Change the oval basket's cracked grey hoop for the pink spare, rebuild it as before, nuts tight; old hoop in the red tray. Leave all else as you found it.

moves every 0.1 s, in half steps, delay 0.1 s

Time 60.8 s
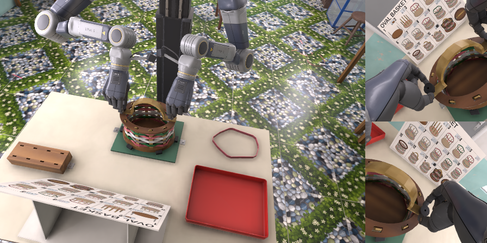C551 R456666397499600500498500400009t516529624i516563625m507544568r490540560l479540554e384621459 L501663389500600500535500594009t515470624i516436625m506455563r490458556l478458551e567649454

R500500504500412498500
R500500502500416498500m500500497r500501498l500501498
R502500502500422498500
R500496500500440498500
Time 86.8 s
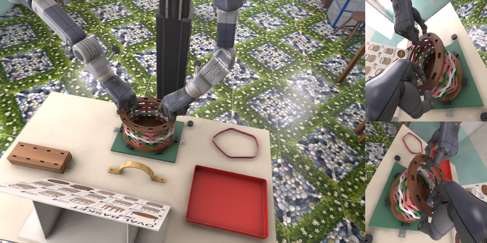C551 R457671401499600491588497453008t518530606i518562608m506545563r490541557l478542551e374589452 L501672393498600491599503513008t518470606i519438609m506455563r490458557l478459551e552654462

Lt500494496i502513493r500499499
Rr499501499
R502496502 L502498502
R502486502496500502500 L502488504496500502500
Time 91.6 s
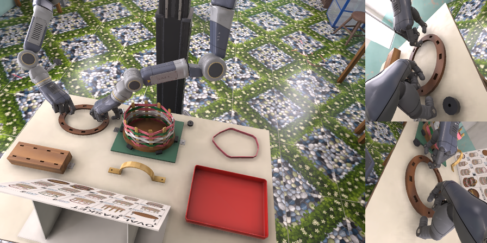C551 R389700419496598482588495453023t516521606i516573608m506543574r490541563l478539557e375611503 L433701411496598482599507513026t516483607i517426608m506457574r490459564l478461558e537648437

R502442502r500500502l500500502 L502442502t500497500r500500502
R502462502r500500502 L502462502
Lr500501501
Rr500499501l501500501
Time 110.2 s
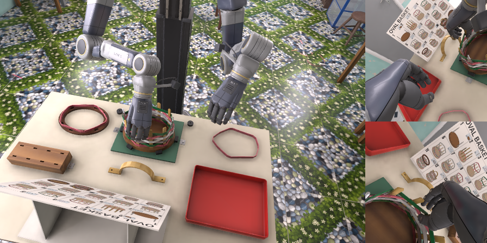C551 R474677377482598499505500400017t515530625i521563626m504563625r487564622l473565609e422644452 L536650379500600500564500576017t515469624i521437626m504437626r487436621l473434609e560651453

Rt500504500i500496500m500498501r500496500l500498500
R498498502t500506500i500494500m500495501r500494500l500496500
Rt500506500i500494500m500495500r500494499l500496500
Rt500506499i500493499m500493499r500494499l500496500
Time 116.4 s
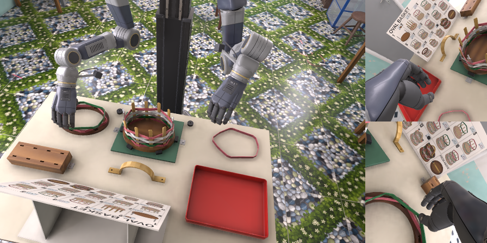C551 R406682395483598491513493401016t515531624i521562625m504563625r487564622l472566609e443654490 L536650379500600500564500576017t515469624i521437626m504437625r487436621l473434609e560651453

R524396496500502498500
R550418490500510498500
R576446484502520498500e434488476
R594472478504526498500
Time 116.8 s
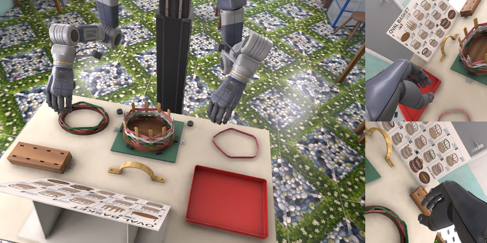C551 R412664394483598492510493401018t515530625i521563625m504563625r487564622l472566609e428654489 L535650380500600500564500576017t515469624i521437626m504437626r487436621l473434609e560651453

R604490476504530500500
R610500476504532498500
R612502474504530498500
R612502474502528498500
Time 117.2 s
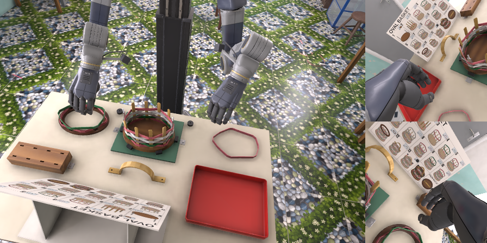C551 R436660388482598500485497401018t515531625i521563625m504563625r487564622l472566609e417649471 L536650379500600500564500576017t515469624i521437626m504437626r487436621l473434609e560651453

R610500474502528498500e514466384
R602500478502526498500e530466394
R584498484502520498500
R550500494502512498500
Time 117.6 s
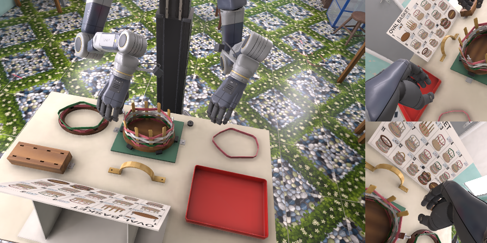C551 R459661383483598505466499406017t515531625i521563625m504563625r487564622l472566609e422643449 L536650379500600500564500576017t515469624i521437626m504437626r487436621l473434609e560651453

R518500500
hold
hold
hold
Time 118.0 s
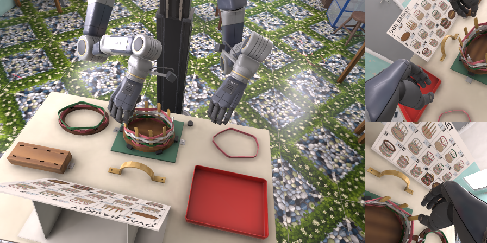C551 R463661382484598507462500407017t515531625i521563625m504563625r487564622l472566609e424642447 L536650380500600500564500576017t515469624i521437626m504437626r487436621l473434609e560651453

hold
R498520502500498500500
R496544500
R496558500
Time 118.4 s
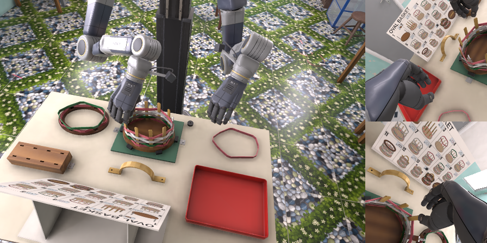C551 R463664382484598507463500407017t515531625i521563625m504563625r487564622l472566609e424643450 L536650379500600500564500576017t515469624i521437626m504437626r487436621l473434609e560651453

R498558502
R500548504
R500532502
R500524502e496502506
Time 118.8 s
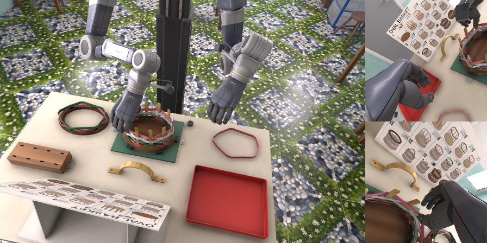C551 R462675382484598507463500407017t515531625i521563625m504563625r487564622l472566609e424646454 L536650379500600500564500576017t515469624i521437626m504437625r487436621l473434609e560651453

R498524502
R498514502
hold
hold
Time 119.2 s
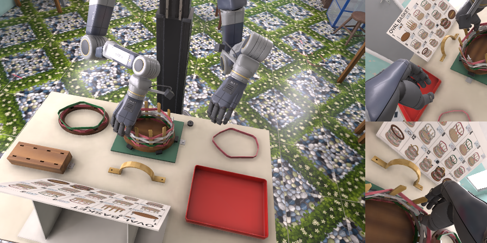C551 R462679382484598507463500407017t515531625i521563625m504563625r487564622l472566609e424646456 L536650379500600500564500576017t515469624i521437626m504437626r487436621l473434609e560651453

Rt500506500i500495500m500496500r500495500l500495500
hold
Rt500506500i500495500m500496500r500494500l500495500
Rt500506500i500495500m500495500r500494500l500495500
Rt500505500i500495500r500494500l500495500
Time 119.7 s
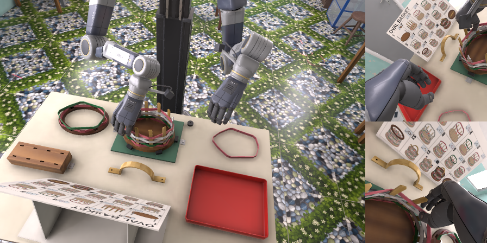C551 R462679382484598507463500407007t515537625i521558625m504559625r487558622l472561609e424646456 L536650379500600500564500576017t515469624i521437626m504437625r487436621l473434609e560651453

Rt500506500i500495500m500495500r500494500l500495500
Ri500495500m500495500l500495500
Rt500502499i500499499m500495500
Rt501508497i500496498m500499499r500497500l501495500
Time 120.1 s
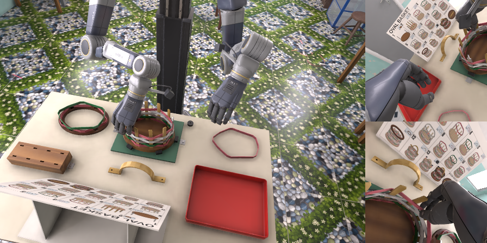C551 R462679382484598506463500407000t515540626i521554626m504554626r487552622l472554609e424646456 L536650379500600500564500576017t515469624i521437626m504437625r487436621l473434609e560651453

Rt502515494i499493497m501499498
Rt502520492i499490497m501498498
Ri499490496m501496498
R500490502496496502500i499489496m500495498
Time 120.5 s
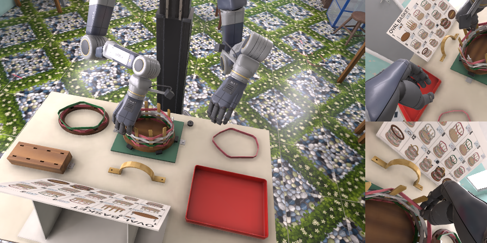C551 R462679382484598507463500407000t515542624i521554626m504555625r487549622l473550609e424646456 L536650379500600500564500576017t515469624i521437626m504437626r487436621l473434609e560651453

R500474504492492504500
R500456506490492504500
R500444504492494504500
R500438502496496502500
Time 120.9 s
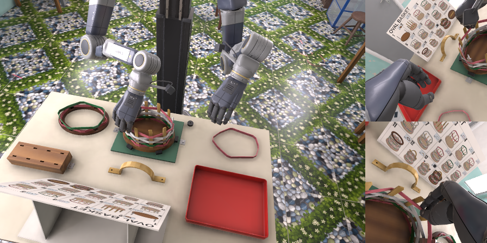C551 R463673382481598500468494405000t515542624i521554626m504554625r487549622l473550609e423646456 L536650379500600500564500576017t515469624i521437626m504437626r487436621l473434609e560651453

R496436500
R496444502
R494458504e494486476
R488472506
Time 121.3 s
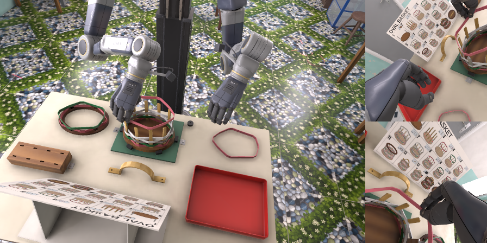C551 R462661382481598499469493405000t515542624i520554626m504554625r487549622l473550609e423644451 L536650379500600500564500576017t515469624i521437626m504437626r487436621l473434609e560651453

R476484508
R456492514
R426496522500498500500t502516494i500489495r500499500
R404498526e472522576
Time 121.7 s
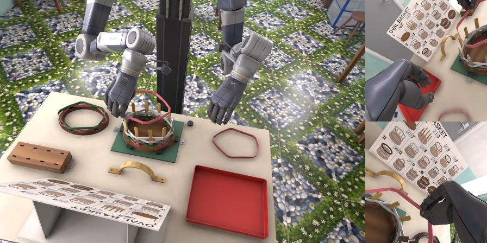C551 R457657383481598499469493405000t515542624i520554626m504554625r487549622l473550609e420644453 L536650379500600500564500576017t515469624i521437626m504437626r487436621l473434609e560651453

R394500530e480522586
R392500530
R390500530500498500500
R390498530
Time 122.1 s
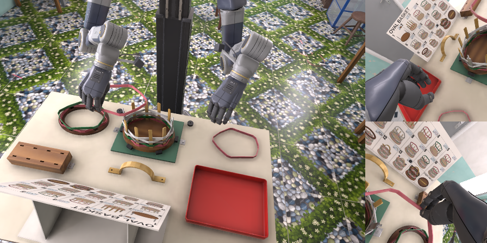C551 R432657390481598499471493405000t515542624i522553625m504554625r487548622l473550609e418651476 L536650380500600500564500576017t515469624i521437626m504437626r487436621l473434609e560651453

R390498532e524512560
R390504530500498502500e524508546
R392512530e526506536
R404532528
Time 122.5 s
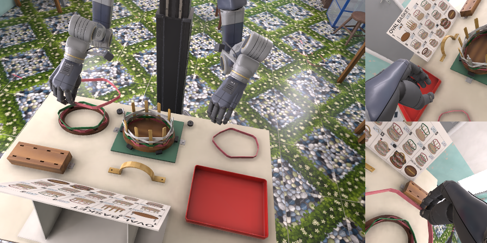C551 R408658396481598498472493404000t515542624i522553625m504554625r487548622l473550609e424653487 L536650380500600500564500576017t515469624i521437626m504437626r487436621l473434609e560651453

R428562522
R456578514
R482578506
R496576502
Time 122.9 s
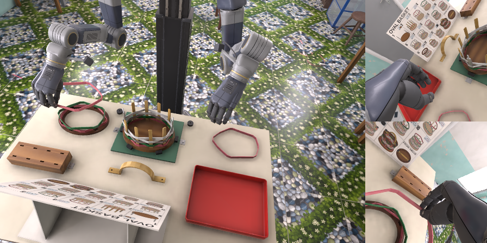C551 R394671400481598499472493404000t515542624i522553625m504554625r487548622l473550609e441654490 L536650380500600500564500576017t515469624i521437626m504437626r487436621l473434609e560651453

R500578502
R502562502
R502528504
Rm501494497
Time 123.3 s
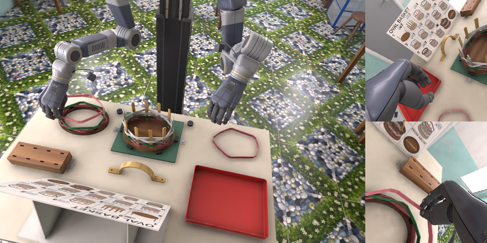C551 R395685400481598499472493404000t515542624i522553625m504554625r487548622l473550609e450654489 L536650379500600500564500576017t515469624i521437626m504437626r487436621l473434609e560651453

R500498502
hold
R498508502500502498500
R496524502498510496500
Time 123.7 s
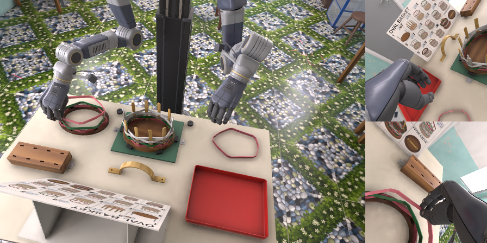C551 R395687400481598499472493404000t515542624i522553625m505554625r487548622l473550609e451654489 L536650380500600500564500576017t515469624i521437626m504437626r487436621l473434609e560651453

R496532502498512496500
R500526502
R502516502t501508497i499495498m500497498
Rt499500500i500499500m500499500
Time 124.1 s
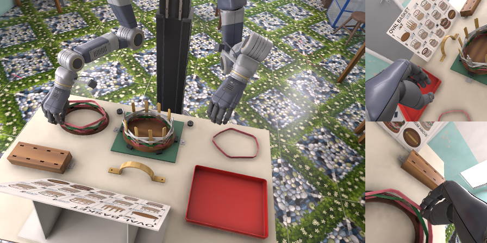C551 R394692400483599499467493406000t515542624i522554626m505554625r487548622l473550609e453653489 L536650379500600500564500576017t515469624i521437626m504437626r487436621l473434609e560651453

Rt500498500i500501500m500502500r500502500l500502500
Rt500497500i500503500m500503500r500503500l500503500
Rt500497500i500504500m500504500r500505500l500505500
Rt500497500i500504500r500504500l500504500
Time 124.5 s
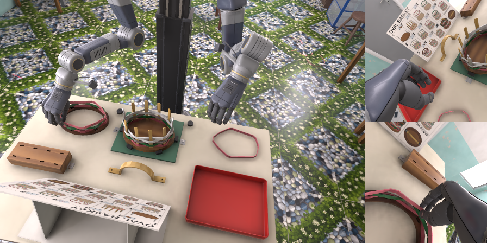C551 R394692400483599499467493406004t515538625i522556626m505557625r487551622l473553609e453653489 L536650379500600500564500576017t515469624i521437626m504437625r487436621l473434609e560651453

Rt500497500i500502500m500501500r500508500l500507500
Rr500507500l500506500
Ri499500500
Rt500499500
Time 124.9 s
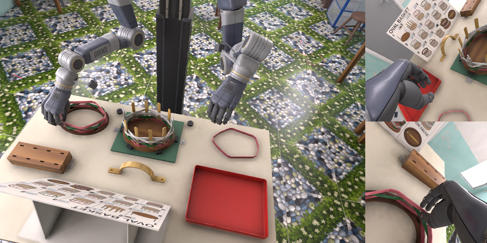C551 R394692400483598499467493406008t515536625i522558626m505559625r487558622l473560609e453653489 L536650379500600500564500576017t515469624i521437626m504437626r487436621l473434609e560651453

R498488502t500495500i499505500m499505500r500505500l500506500
R498464502
R500436502
R502410502m500501500
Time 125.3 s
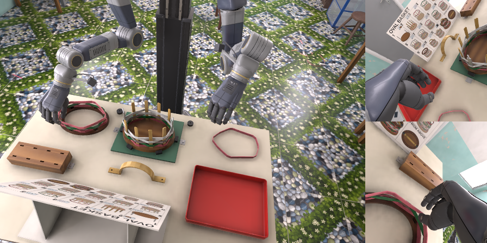C551 R394685400483598499466493406017t515531625i521563626m504563625r487563622l473566609e450654489 L536650379500600500564500576017t515469624i521437626m504437626r487436621l473434609e560651453

R508398500
R520398496e390498504
R544414490500496500500e390492496
R572442482502488500500
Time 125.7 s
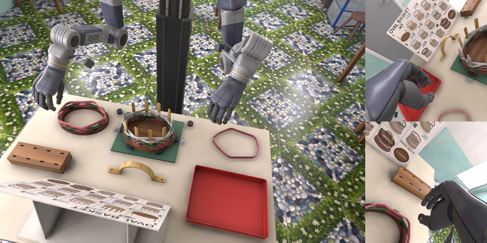C551 R399664399482598499467493406018t515531625i521563626m504563625r487564622l473566609e430654490 L536650380500600500564500576017t515469624i521437626m504437626r487436621l473434609e560651453

R596468474504484500500
R604488472504484500500
R606498472502484500500
R606502472502484498500e464486450
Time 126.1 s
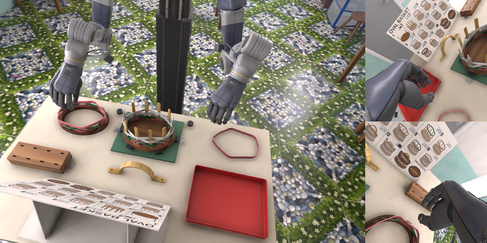C551 R421660392482598499479495402018t515531625i521563626m504563625r487564622l473566609e420652483 L536650379500600500564500576017t515469624i521437626m504437626r487436621l473434609e560651453

R606502472502484498500
R604500472502484500500
R604500470502484500500
R606500470502484498500
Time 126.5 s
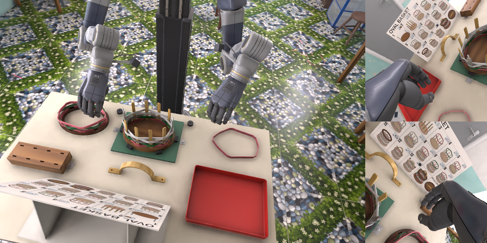C551 R441660386482598499489497401018t515531625i521563626m504563625r487564622l473566609e415649472 L536650379500600500564500576017t515469624i521437626m504437625r487436621l473434609e560651453

R606500472502484498500e504472414
R606500472502484500500e514468414
R598500474502486500500e526470424
R588500478502488498500e532474438
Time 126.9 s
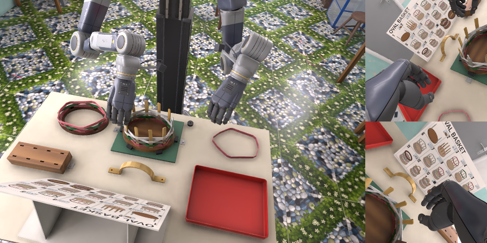C551 R466661379482598499502500400018t515531625i521563626m504563625r487564622l473566609e417641450 L536650379500600500564500576017t515469624i521437626m504437626r487436621l473434609e560651453

R560498486500490498500
R526498496
hold
hold
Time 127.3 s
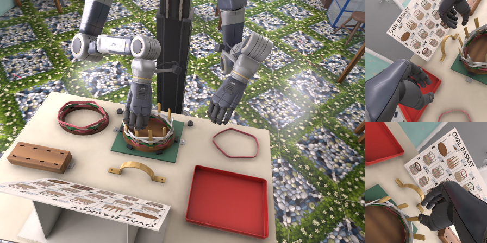C551 R474661377483598499506500400018t515531625i521563626m504563625r487564622l473566609e421639445 L536650379500600500564500576017t515469624i521437626m504437626r487436621l473434609e560651453

R498498502500500500500
hold
hold
R498524502
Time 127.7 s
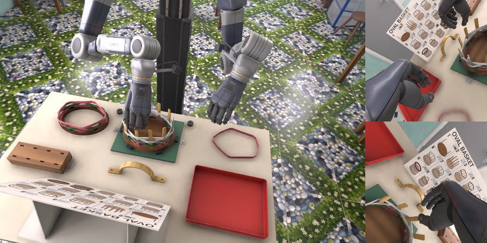C551 R474661377483598499506500400018t515531625i521563626m504563625r487564622l473566609e421639444 L536650379500600500564500576017t515469624i521437626m504437626r487436621l473434609e560651453

R496550500
R496568502
R498570502
R500556502
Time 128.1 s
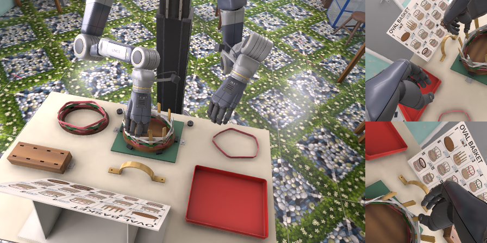C551 R474674376483598499506500400018t515531625i521563626m504563625r487564622l473566609e421643451 L536650379500600500564500576017t515469624i521437626m504437626r487436621l473434609e560651453

R500540502e498506510
R500530502
R498524502
R498514502
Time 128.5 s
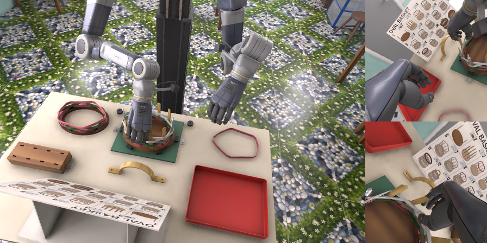C551 R474681376483598499506500400018t515531625i521563626m504563625r487564622l473566609e421645453 L536650379500600500564500576017t515469624i521437626m504437626r487436621l473434609e560651453

hold
R500500504
Rt500505500i500495500m500496500r500495500l500496500
Rt500506500i500494500m500495500r500494500
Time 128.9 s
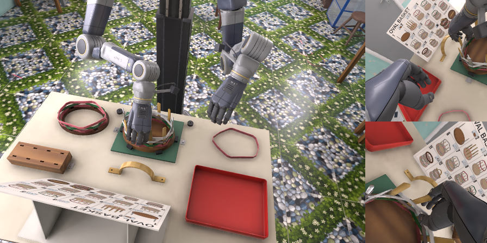C551 R474682377483598499506500400017t515531625i521563626m504563625r487564622l473566609e421645454 L536650379500600500564500576017t515469624i521437626m504437626r487436621l473434609e560651453

Ri500494500m500495500r500494500l500496500
Rt500505500i500493500m500495500r500494500l500495500
Rt500505500i500494500m500495500r500494500
Rt500505500i500494499m500495500r500494500l500495500
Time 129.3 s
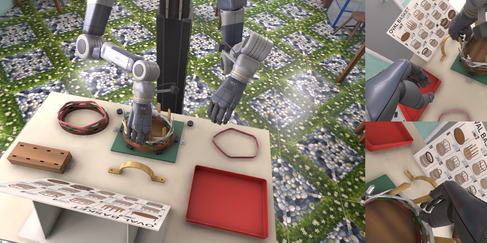C551 R474682377483598499506500400002t515538625i521555626m504556625r487555622l473559609e421645454 L536650379500600500564500576017t515469624i521437626m504437625r487436621l473434609e560651453

R498496502t500505500m500495500l500495500
R500482502494496500500t501506497i500495498m500499499r500495499l500492500
R500466504490492500500t501513494i500492497m500499498
R500452506490492500500t502518492i499490496m500497497
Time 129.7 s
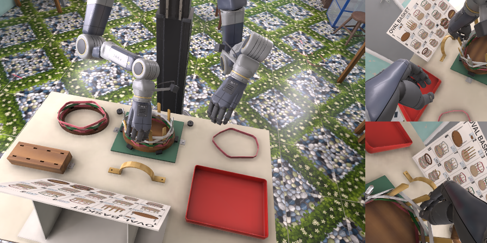C551 R474679377483598495509496400000t515540624i521553626m504554625r487549621l472551609e420645455 L536650379500600500564500576017t515469624i521437626m504437626r487436621l473434609e560651453

R498444504494494500500t502517493
R500434502t502515494i499489496
R500430502e494478464
R498438502e494478466
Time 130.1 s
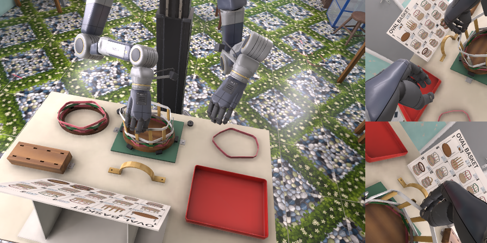C551 R474665377483598492512493401000t515541624i521553626m503554625r487548621l472550609e419643451 L536650379500600500564500576017t515469624i521437626m504437626r487436621l473434609e560651453

R496454502e496484476
R490468506e494492488
R482478508
R472490508
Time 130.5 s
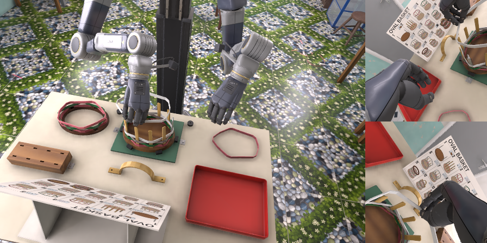C551 R472658377483598492512494401000t515541624i522552626m503554625r487548621l472550609e418641448 L536650379500600500564500576017t515469624i521437626m504437626r487436621l473434609e560651453

R462496512500498500500
R438498518
R414500526500498500500
R400500530500498500500e474522584
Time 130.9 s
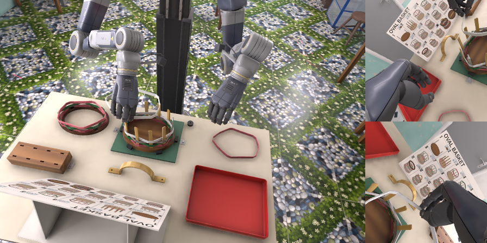C551 R459657381483598491513494401000t515541624i522552626m503554625r487548621l472550609e413645459 L536650379500600500564500576017t515469624i521437626m504437626r487436621l473434609e560651453

R396500530500496500500e480518586
R394498528e490516582
R392498528500498502500e500514576
R394500530500498502500e502510568
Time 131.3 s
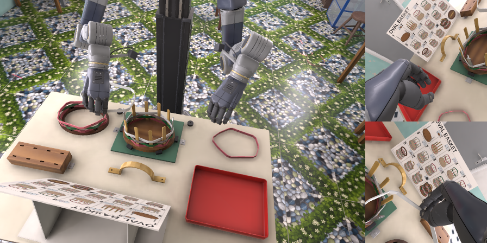C551 R439657386484598491515493401000t515541624i522552626m503554625r487548621l472550609e411648473 L536650380500600500564500576017t515469624i521437626m504437626r487436621l473434609e560651453

R394502530500498500500
R394508530500496500500
R400520528
R422546522
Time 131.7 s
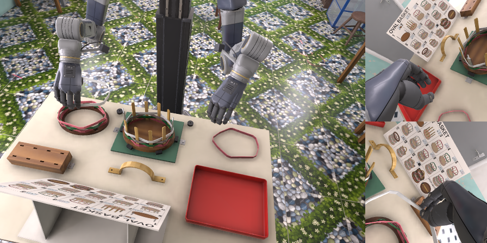C551 R414659393484598490518493402000t515541624i522552626m503554625r487548621l472550609e414650489 L536650380500600500564500576017t515469624i521437626m504437626r487436621l473434609e560651453

R446566516e546512532
R472568510
R490562506
R500566504e586516490
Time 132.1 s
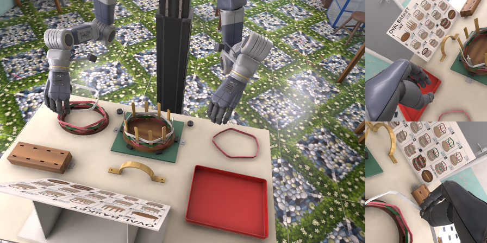C551 R406674395484598490518493402000t515541624i522552626m503554625r487548621l472550609e426653494 L536650379500600500564500576017t515469624i521437626m504437626r487436621l473434609e560651453

R500566502e606514474
R502540500e572506476
R502514502
hold
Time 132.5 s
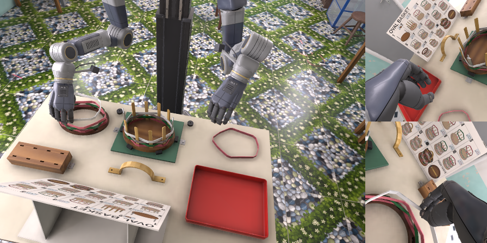C551 R406683394484598490518493402000t515541624i522552626m503554625r487548621l472550609e442654490 L536650379500600500564500576017t515469624i521437626m504437626r487436621l473434609e560651453

hold
hold
Ri498488495m501496498
R502506502500504496500
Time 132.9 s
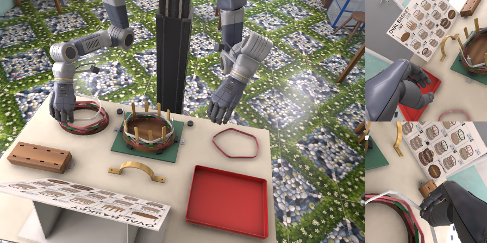C551 R406683395483598490518493402000t515541624i521552626m504554625r487548621l472550609e442654490 L536650380500600500564500576017t515469624i521437626m504437625r487436621l473434609e560651453

R500522502498514490500
R500532504498516490500e546498486
R502528504e526498494
R502516504t501508498i500494498m500498500
